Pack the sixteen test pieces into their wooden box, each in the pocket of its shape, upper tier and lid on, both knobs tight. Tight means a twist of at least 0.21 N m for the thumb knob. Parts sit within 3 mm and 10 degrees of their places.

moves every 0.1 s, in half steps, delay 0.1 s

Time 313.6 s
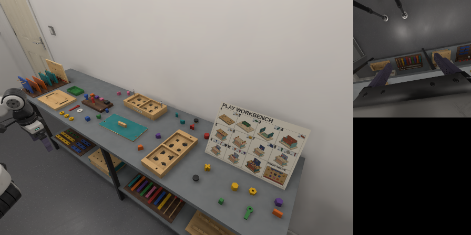C538 R350649398500600501417499555110e278620351

hold
B503499500
B510498499
B520495498
B530493498
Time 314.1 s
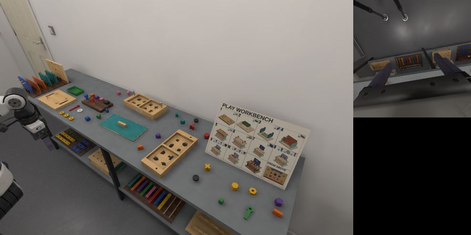C538 R353649400500600501417499555110e281620354

B539490498
B547488497
B554487496
B559486495
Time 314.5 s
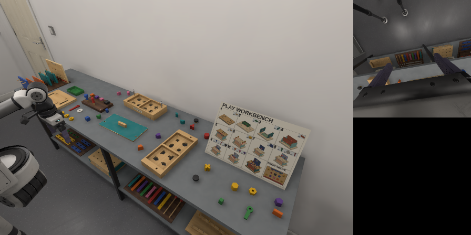C538 R366649412500600501417499556110e292620363

B563484495
B565484495
B566484495
B565484496
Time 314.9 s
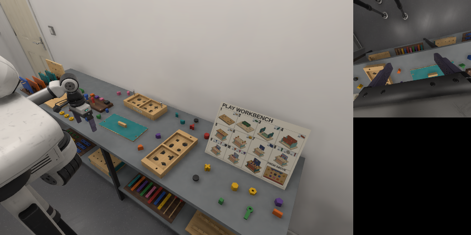C538 R390649431500600501418499557110e314620383

B562484496
B559485496
B554487496
B547489496
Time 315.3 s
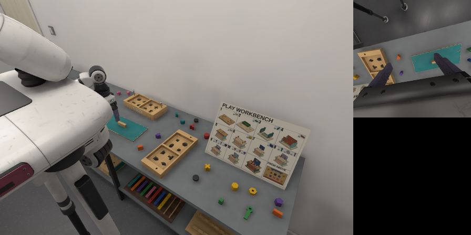C538 R415649450499600501419499558110e341620406

B539490497
B530492498
B521495499
B511497499
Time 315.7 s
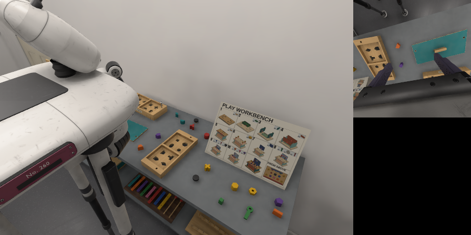C538 R426649459499600501419499559110e351620414

hold
hold
hold
hold
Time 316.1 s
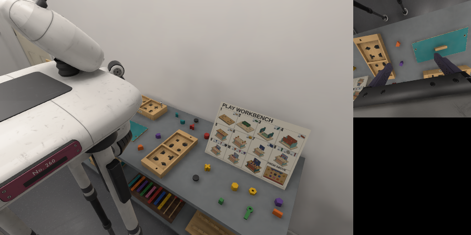C538 R427649460500600501419499559110e353620416

hold
hold
hold
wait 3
R505504503500496500460e502488500
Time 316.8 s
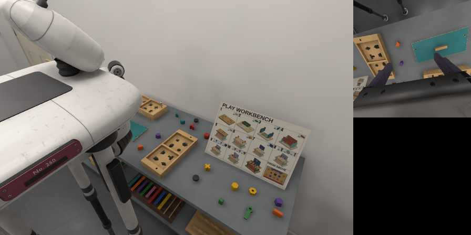C538 R427649460500600501419499559110e353620416

R515508508500490500460e506468501
R536522520500478500460e516452519
R558536531500462500500
R581548546500448500460
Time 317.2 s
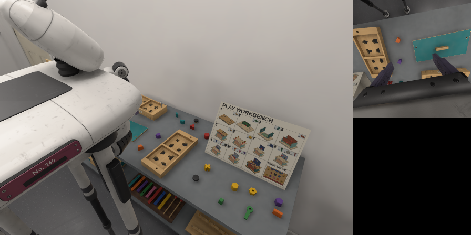C538 R433653463499600501413499549096e355614418

R596556553500440500460
R602560555500436498460
R603562555502434499471
R603562555502434499500
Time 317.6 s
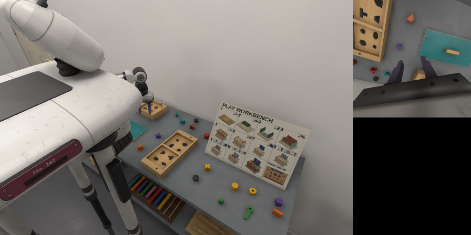C538 R453665474500600500400500505038e367609437

R605562558502434499500
R605560558500434500500
R603560557500434500500
R603560557502434499500
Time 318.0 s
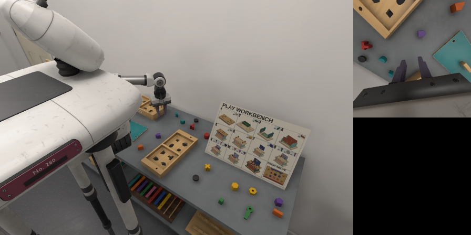C538 R476678486499600500410499457031e388610457

R602560555502436499500
R594554551502442499500
R582546544502448499500
R560534532502462499500
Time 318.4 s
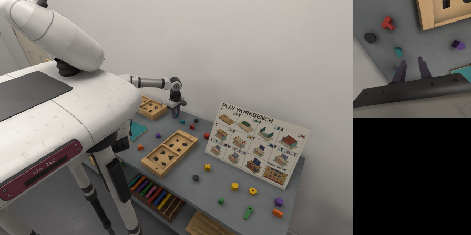C538 R497690498500600500438500422031e410616468

R536524520500476498500
R518514511500488498500
R507506504
hold
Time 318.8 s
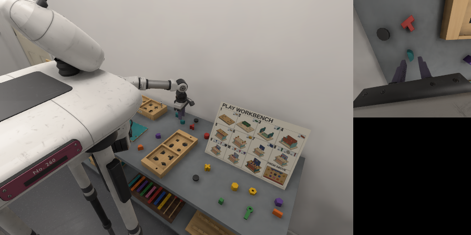C538 R504695501500600500451501413031e419620472

hold
hold
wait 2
R500508500500498500500
R502516500500496500500
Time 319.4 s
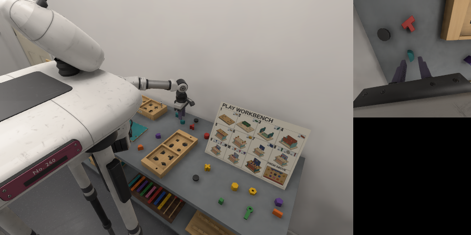C538 R504695501501600501451501413031e419620472

R503526503500496500500
R502534500500496500500
R500534500
R500526500
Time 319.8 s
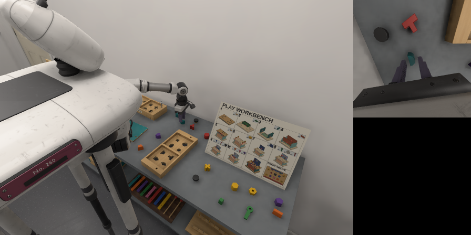C538 R504701502500600501454501411031e420623472

R500516500
hold
R500502500
hold
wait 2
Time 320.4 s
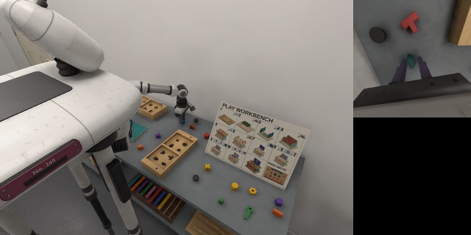C538 R504704502501600501454501411031e421625472

hold
R500500500500500500478
hold
hold
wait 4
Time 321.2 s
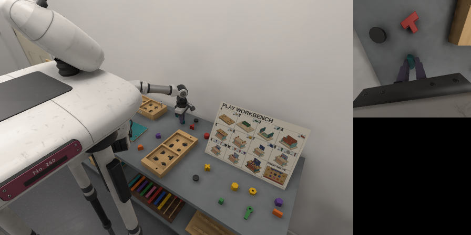C538 R504704502501600501454501411016e421625472

hold
R500490500
R500474502
R497446503500496500500
R490422506500488500500
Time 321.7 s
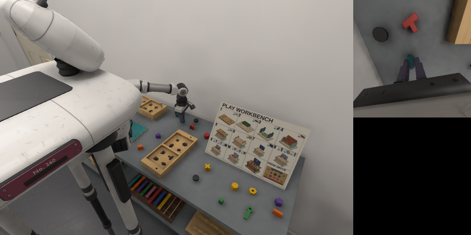C538 R504700502501600501454501411016e420623472

R476406514500468502500
R459404523500448502500
R445416531500432500500
R437434536500420500500
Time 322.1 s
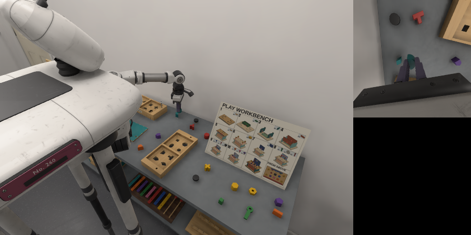C538 R496678506500600501489501401016e414610469

R432460538500414500500
R430482538500412500500
R430494538500412500500
R430500540500412500500
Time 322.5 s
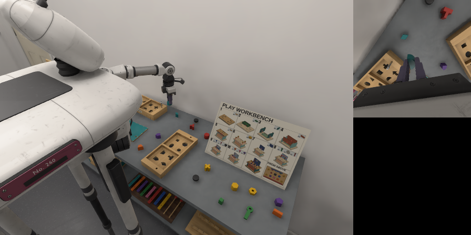C538 R481672515500600501552501415016e406605465

R430500540500412500500
R430500538500412500500
R430504538502412500500
R430510538502412500500
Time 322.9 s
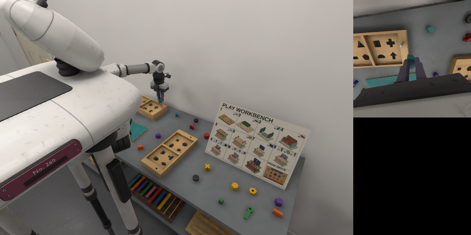C538 R466673523500600501594500465016e400603461

R430520540500412500500
R430530540500412500500
R430540538500412500500
R433544536502414500500
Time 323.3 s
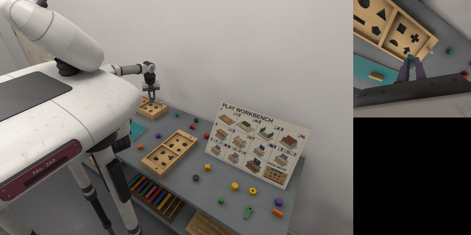C538 R453678531500600501597500523016e397604460

R438542532502422500500
R447536528502434500500
R462526521500452500500
R476518514500470500500
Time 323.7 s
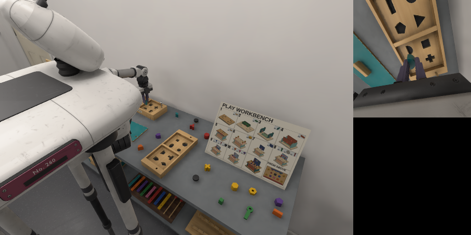C538 R440686538500600501571499570016e395607461

R490512508500486500500
R498506501500494500500
hold
hold
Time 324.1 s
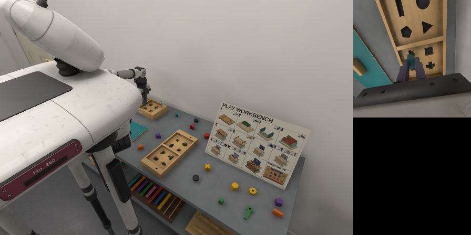C538 R438688539500600501563499577016e395609461

hold
R500500500
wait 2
R500506500
R500512500
R500520500
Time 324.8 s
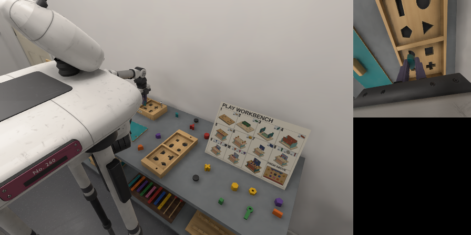C538 R438689539500600501563499577016e395609461

R502528500
R502532500
R500532498
R500526498
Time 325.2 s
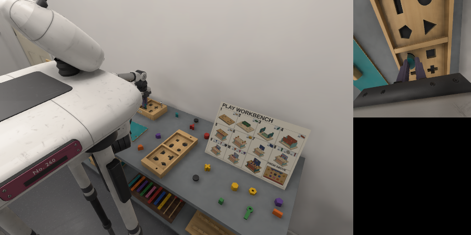C538 R438695539500600501563499577016e396612462

R500520500
R500512500
R500506500
hold
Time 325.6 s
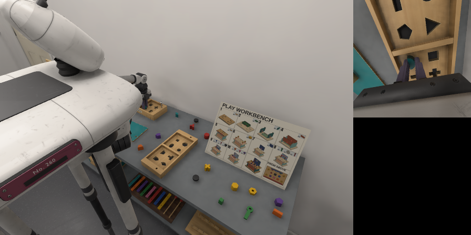C538 R438699539500600501563499577016e396614462

hold
R500502500498500500514
R500502500498500500507
hold
hold
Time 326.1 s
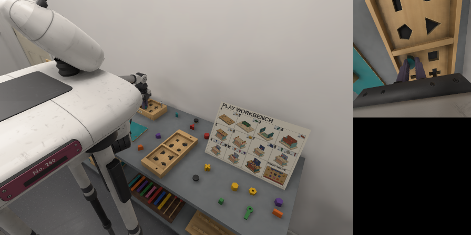C538 R438699539500600500563500577027e396615463

hold
hold
hold
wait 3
R500488500
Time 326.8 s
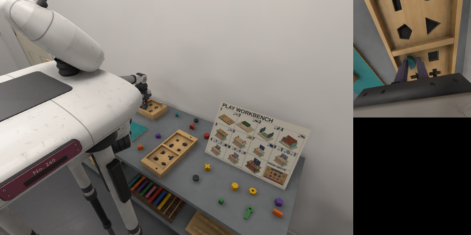C538 R438699539500600500563500577023e396615463

R500476500
R503462497500502500500
R507456489500506500500
R520466472500512500500
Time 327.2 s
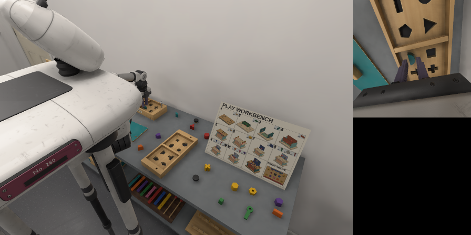C538 R439693538500600500564500577023e395612462

R535484453500518500523
R550494434500524500500
R560500418498530500500
R564502411498534500500
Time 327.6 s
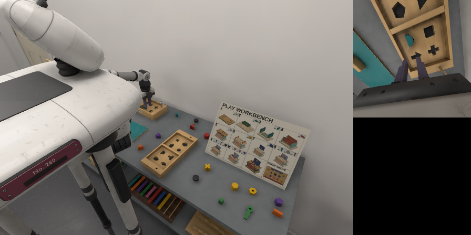C538 R447690527500600501575499566024e393606459

R565502409500534500500
R565502409500534500500e498488493
R565504409498534500500e492514500
R566504412498534500500e499518506
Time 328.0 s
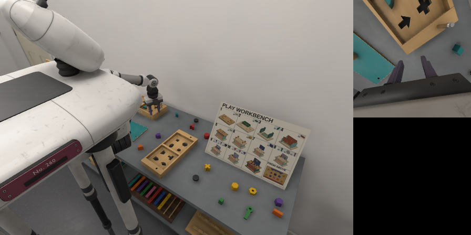C538 R461690507500600501590500544046e392601456

R566504412498536500500
R566504410498536500500
R566502410498534500500
R564504411500534500500
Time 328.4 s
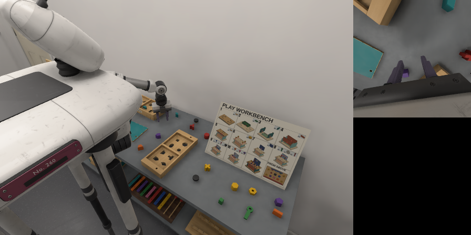C538 R475691487500600501598500519046e394603458

R564504411500534500500
R566504410498534500500
R566504412498534500500
R564504411498534500500
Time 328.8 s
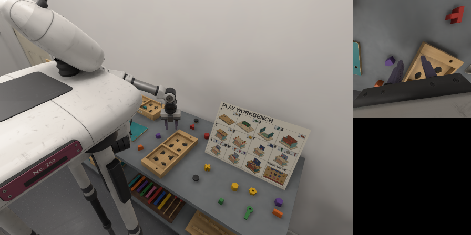C538 R490692468500600501600500493046e403602462

R564504411499534498500
R564504411500534498500
R564504411500534500500
R566504412500536500500
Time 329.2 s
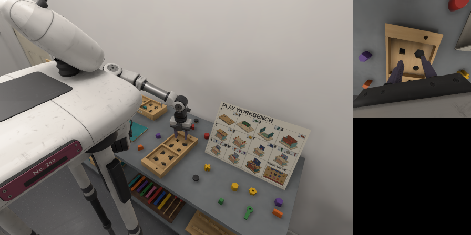C538 R505693446500600501594500465046e424602468

R566504412500536500500
R564502411500534500500
R564502411498534500500
R564504413498534500500
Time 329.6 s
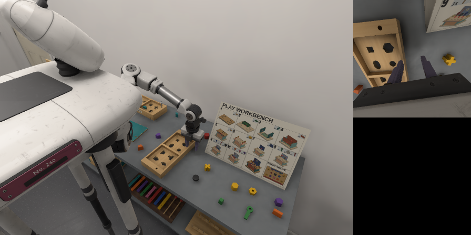C538 R520694426500600501581500441046e446605470

R563504415500532500500
R557504424500530500500
R547504436500526500500
R532502457499518498500
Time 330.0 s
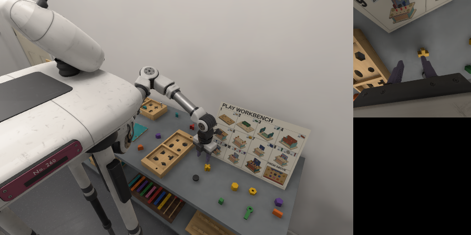C538 R531695411500600501567501426046e463607467

R519500474499510498500
R509500488
R503500495
R500500498500500500500
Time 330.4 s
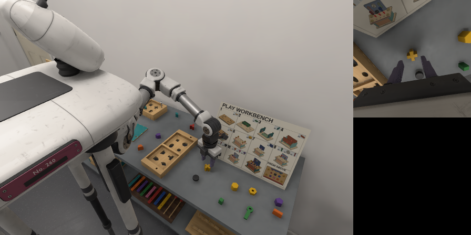C538 R535695406501600500562500422046e471608464

R500500500
hold
hold
R502508500
R502516500
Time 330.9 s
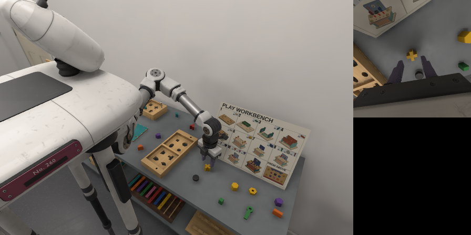C538 R535695406501600500562500422046e471609464

R503528503
R503534503
R502532500
R500526500
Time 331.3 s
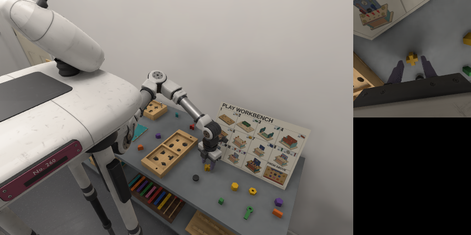C538 R535702406500600500562500422046e473612464

R500516500
R500508500
hold
hold
